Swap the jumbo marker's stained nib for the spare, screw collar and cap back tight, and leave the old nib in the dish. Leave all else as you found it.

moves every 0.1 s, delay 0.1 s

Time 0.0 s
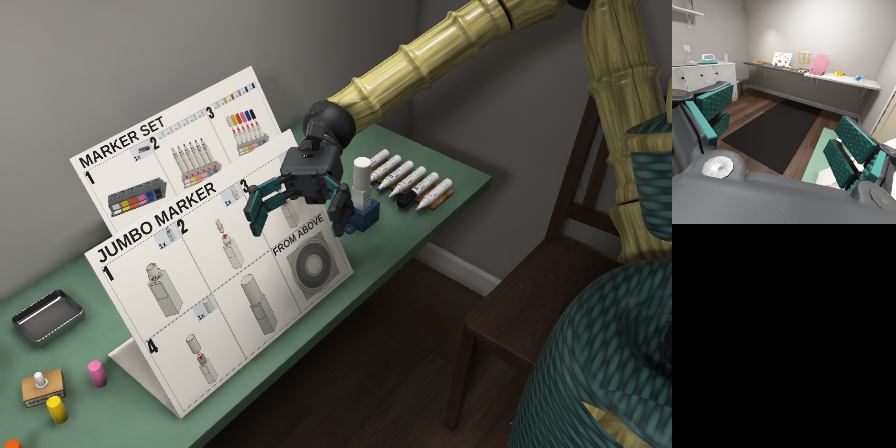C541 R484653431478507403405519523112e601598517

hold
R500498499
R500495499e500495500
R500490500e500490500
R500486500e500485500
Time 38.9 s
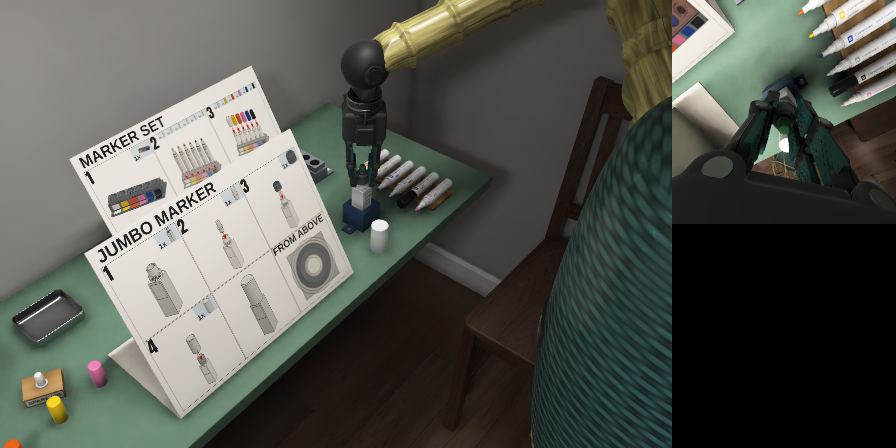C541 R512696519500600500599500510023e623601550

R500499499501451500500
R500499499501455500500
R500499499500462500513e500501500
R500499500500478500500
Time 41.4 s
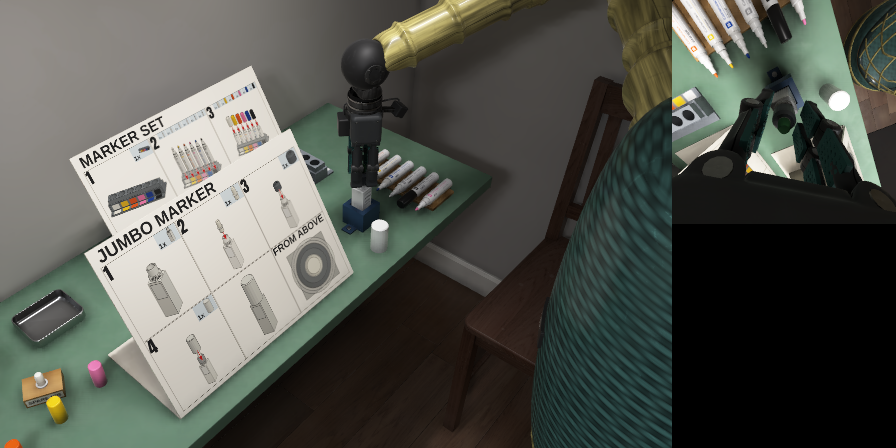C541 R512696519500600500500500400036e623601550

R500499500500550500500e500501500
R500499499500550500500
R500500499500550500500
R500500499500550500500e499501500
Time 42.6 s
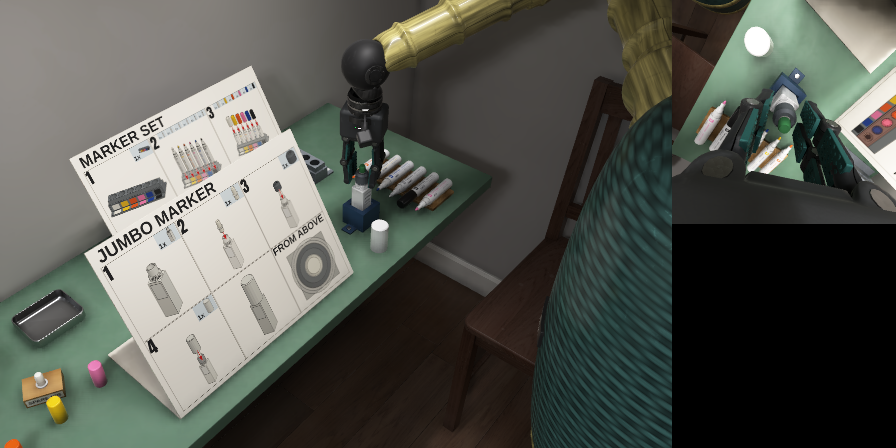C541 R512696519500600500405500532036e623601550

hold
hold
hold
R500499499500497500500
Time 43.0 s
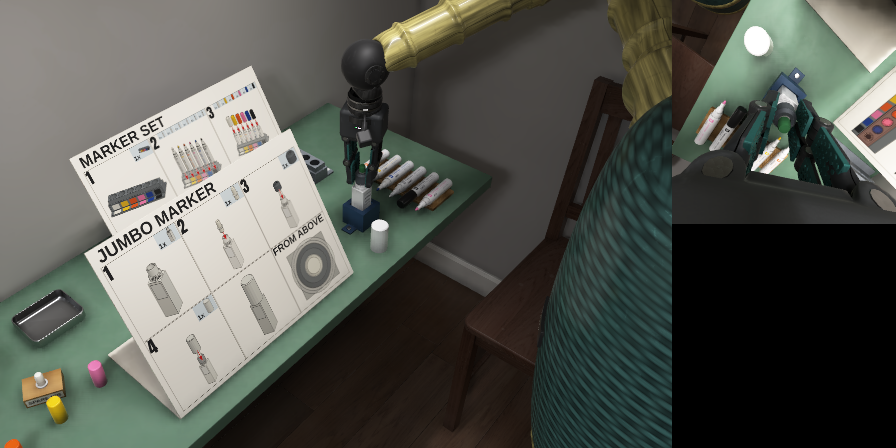C541 R512696520500600500405500532024e623601550

R500499499500484500500
R500499499500469500500
R500499499500458500500e500502500
R500499499500452500500
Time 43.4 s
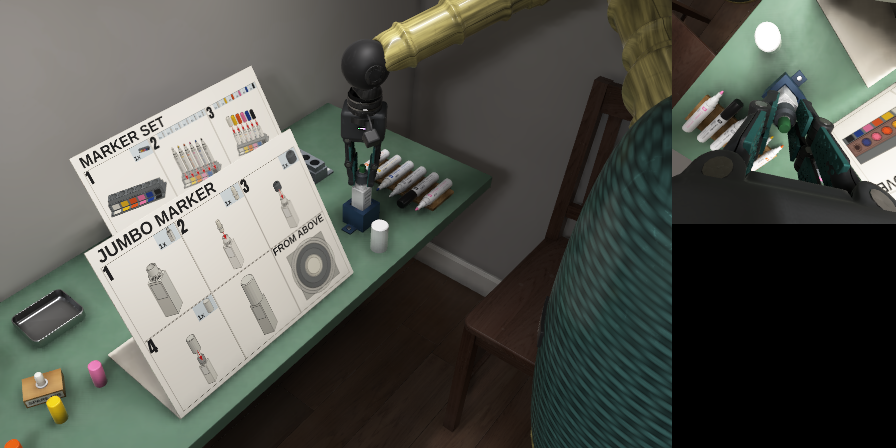C541 R512696520500600500400500508023e623601550

R500499499500450500500
R500499499500450500500e499500500
R500499499500450500500
R501500499500450500500
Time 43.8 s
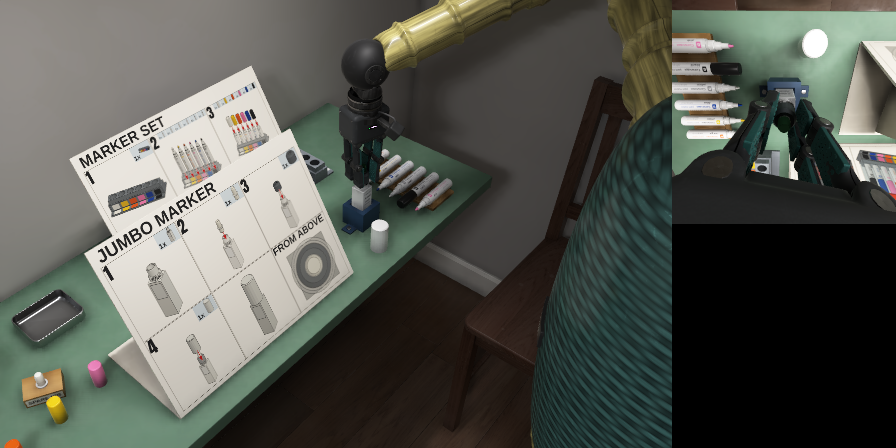C541 R512696520500600500421500438023e623601550

R500499499501450500500e499500500
R500499499501450500500
R500500500500450499500
R500499500500449499500e498500500
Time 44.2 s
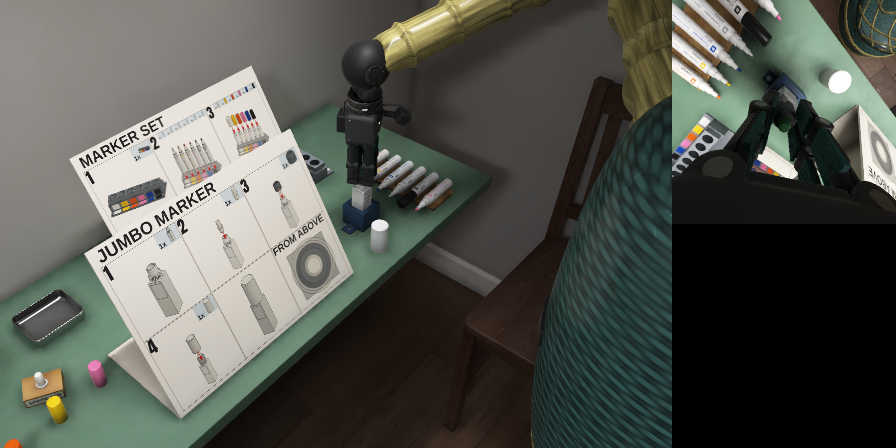C541 R512696519500600500485500401023e623601550

R500499499501449500500
R501500499501450500500
R501499500500450500500
R500499500500450500500e501501500
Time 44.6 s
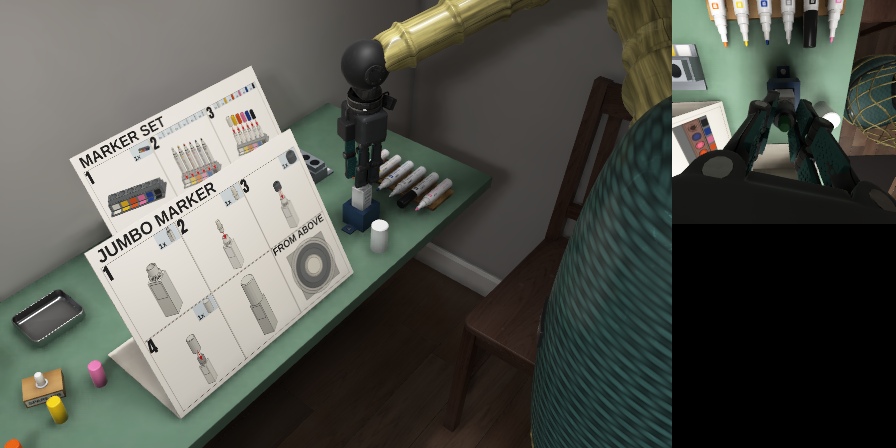C541 R512696519500600500558500419023e623601550

R500500499500450500500
R500500499500450500500
R500499499500450500500e500501500
R500499500500449500500
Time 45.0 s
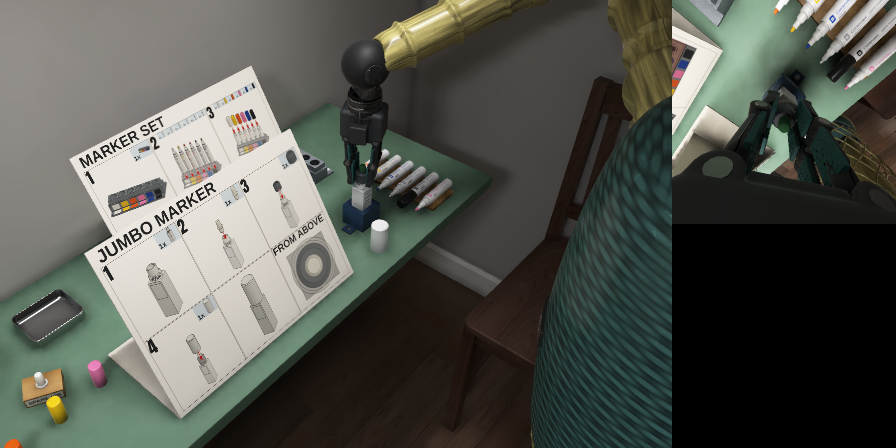C541 R512696519500600500598500481023e623601550

R500500500500449500500
R500500499500451500500
R500500499501455500500e499501500
R500498499500462500500
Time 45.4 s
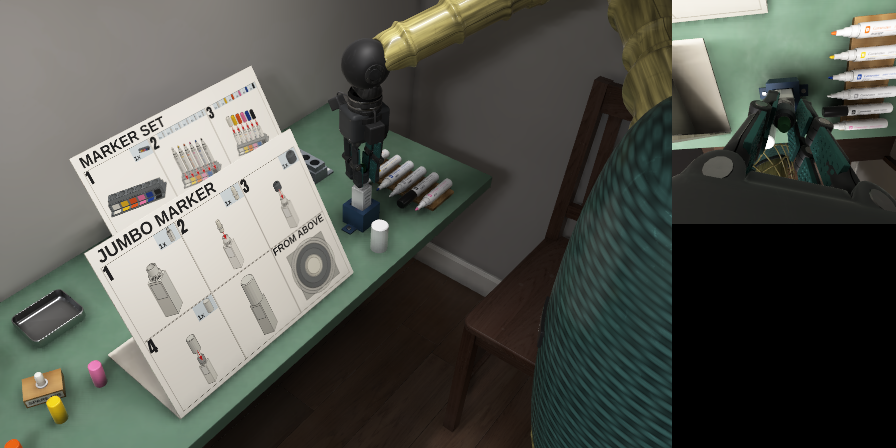C541 R512696519500600500584500554023e623600550

R500488500500478500500
R500478500500493500500
R500474499
R500477499
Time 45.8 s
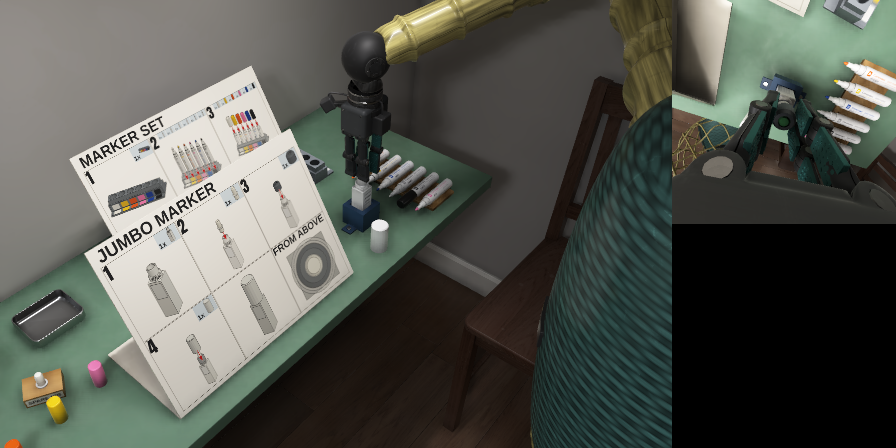C541 R512691520500600500559500581023e625601550

R499487499
R499496499
hold
hold
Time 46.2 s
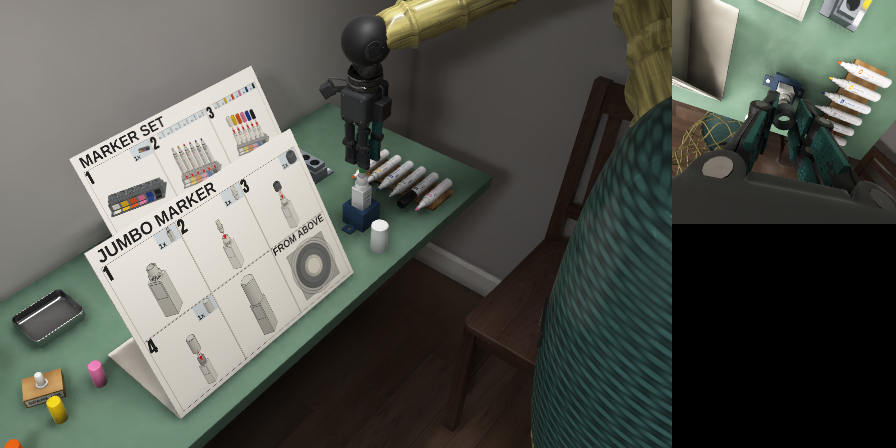C541 R512685519500600500559500581023e626600549

R505496498500512500500
R510493497500525500500
R515496496500536500500e519519500
R518502495500545500500
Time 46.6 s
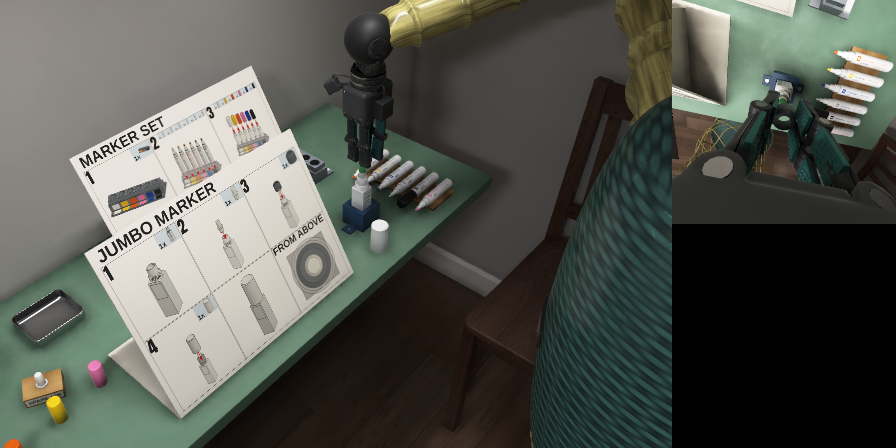C541 R514683519500600500573500568023e629602549

R518507496500549499500
R516508496500550499500
R515508496500550500500
R514509496500550500500
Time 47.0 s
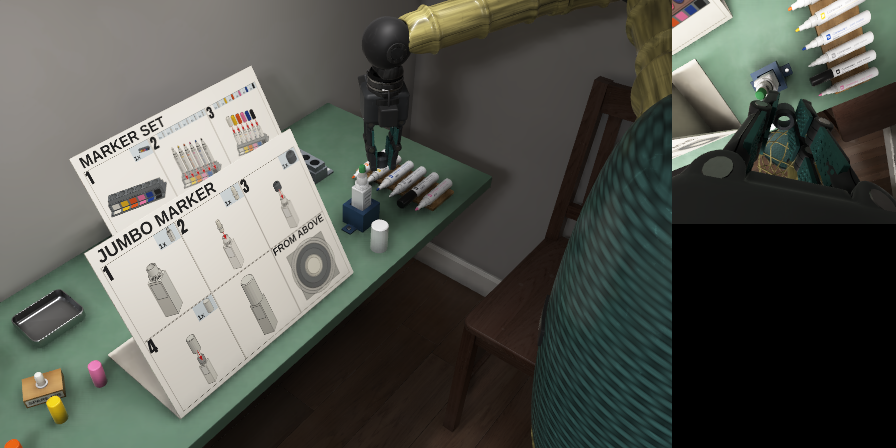C541 R522685517500600500600500503023e637611549

R513511497500550499500
R512511497500550499500
R511512496500550500500
R510513497500550500500
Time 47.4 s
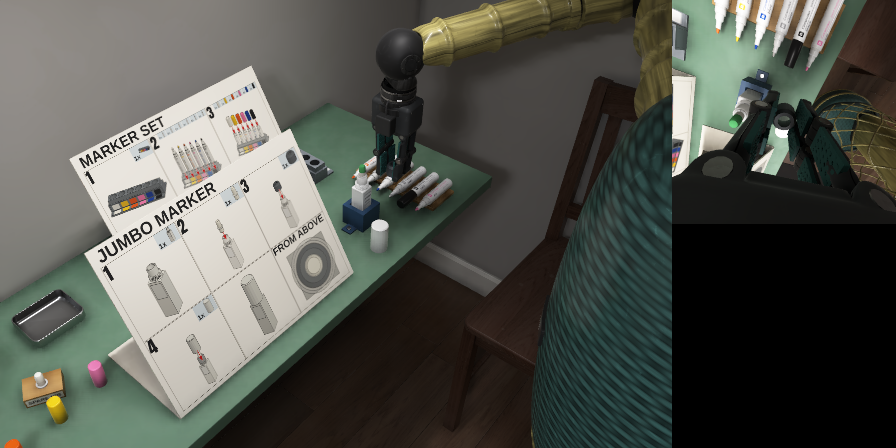C541 R528690516500600500575500433023e643618547

R510514497500550500500
R509516497500550500500
R507520498500549500500
R505525499500547500500
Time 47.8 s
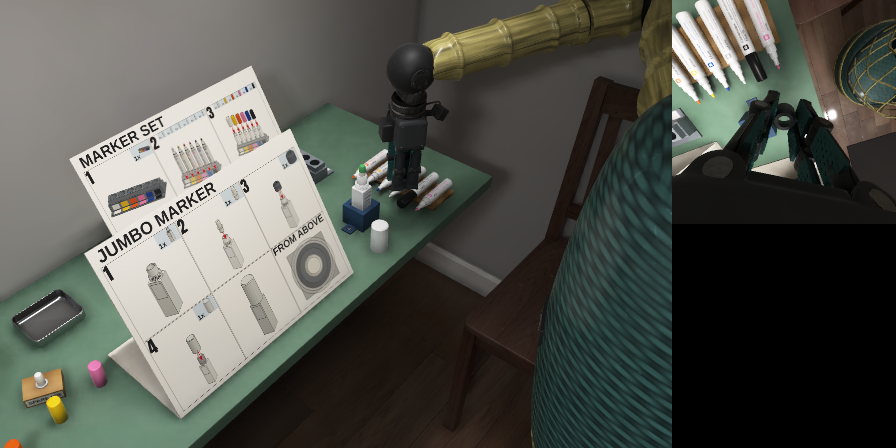C541 R532697515500600500508500400023e648624546

R503531499500536500500
R501538499500518500500
R500537499
R500531499
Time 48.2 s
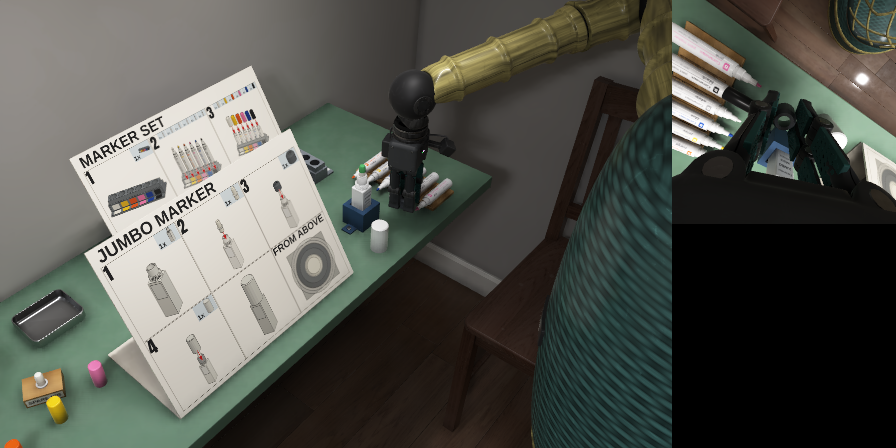C541 R534710515500600500458500409023e645621547

R501522499
R501514500
R500507500
hold
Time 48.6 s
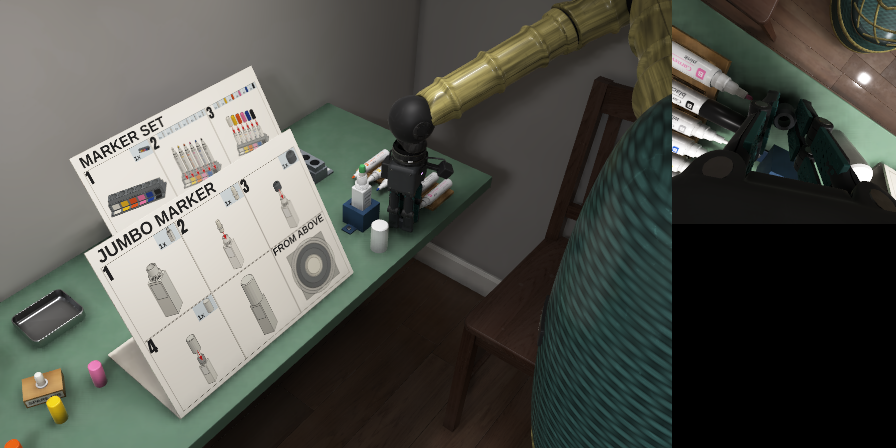C541 R534721515500600500458500409023e640617548

R500500499
R500500499
hold
R500500500500500500521
hold
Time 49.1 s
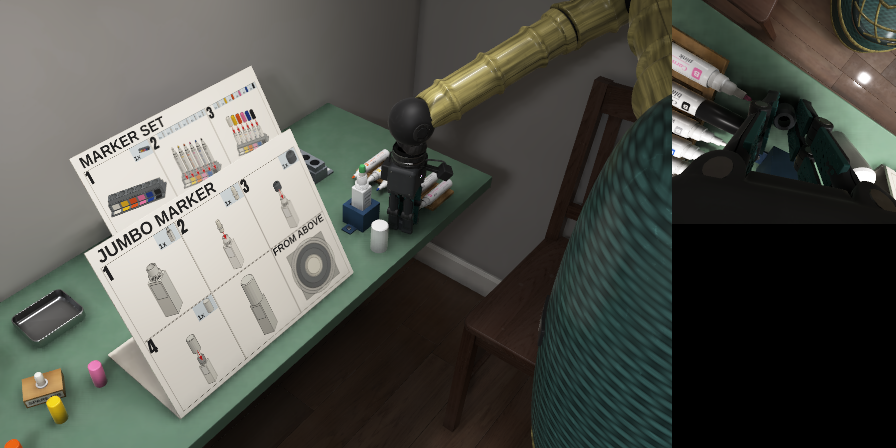C541 R534722515500600500458500409023e639617548

hold
hold
R500494499
R500483499
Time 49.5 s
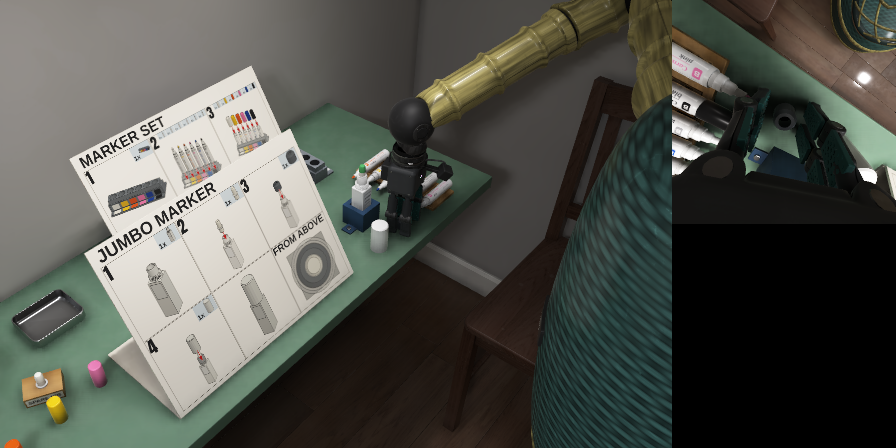C541 R534722515500600500458500409044e639617548

R499471499
R499462499
R499459499501492500500
R498463500503476501500
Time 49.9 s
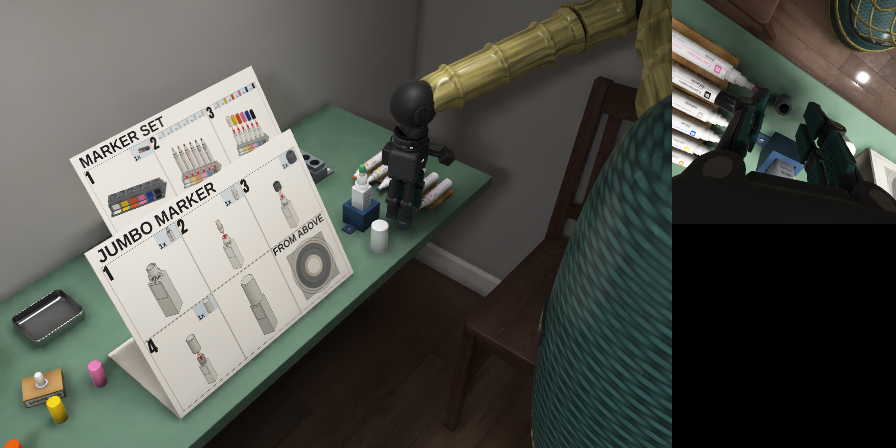C541 R534711515500600500458500409044e646622546

R495469500505462502497
R493475501506454502500
R491479502507450501500
R490482502508449501500
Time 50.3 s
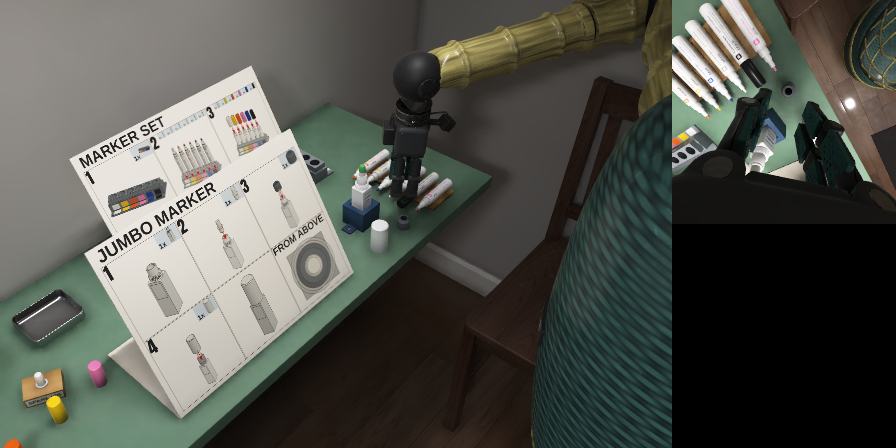C541 R532697515495600505507505400041e650626545

R489484502508450500496
R488485503509450499500
R486486503510450499500
R485487503511451498500
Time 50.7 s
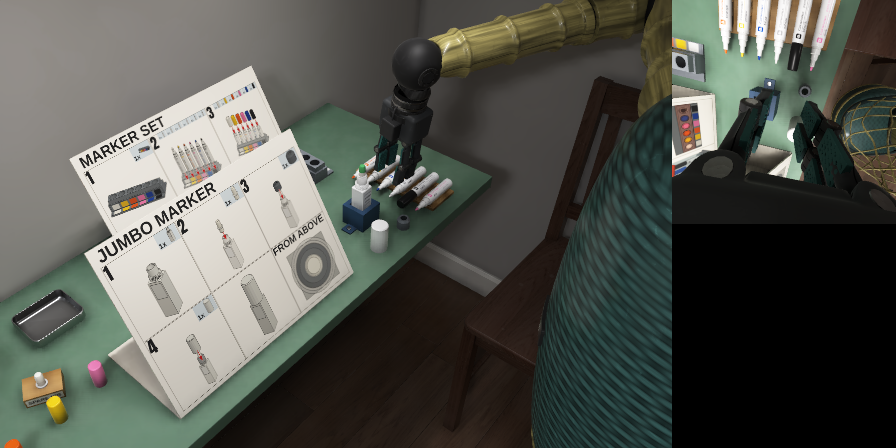C541 R527689517489599512574516435037e648624546

R485488503512451497497
R484488503513451496500
R482489504514452496500
R480490505514452495500
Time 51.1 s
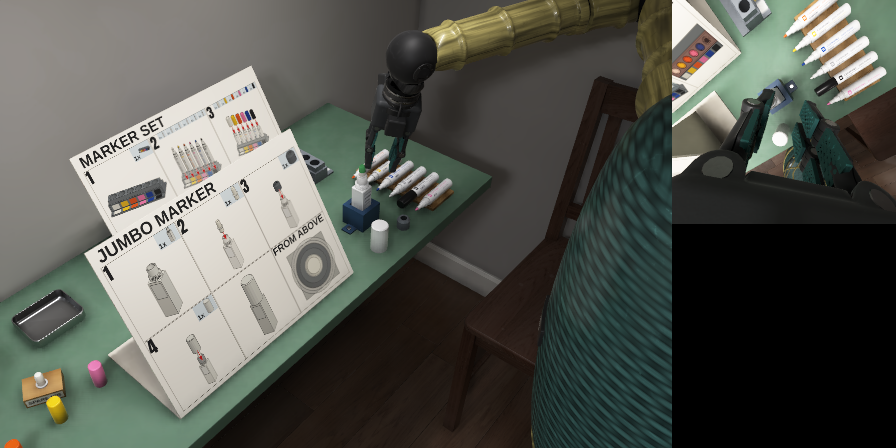C541 R521684518483597518598516506034e644618547

R480493505513458495500
R483496504511468496500
R489498502507479497497
R495499501503491499500
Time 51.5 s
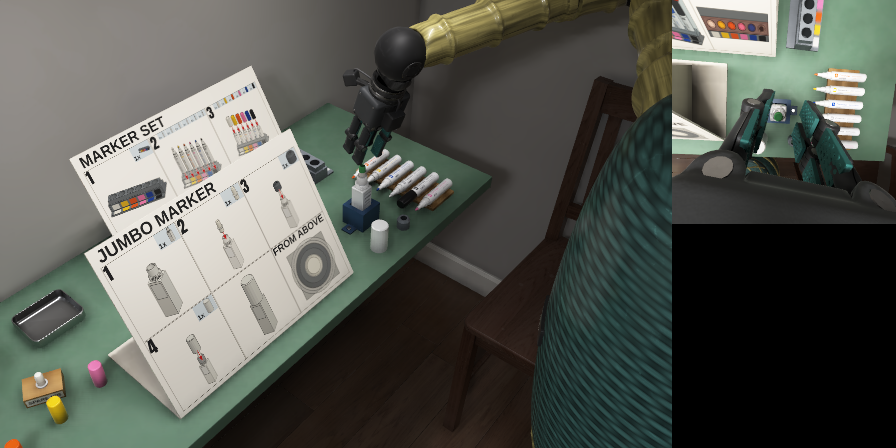C541 R512681521477594524577502564034e637611549

hold
hold
R500500499500500500500
hold
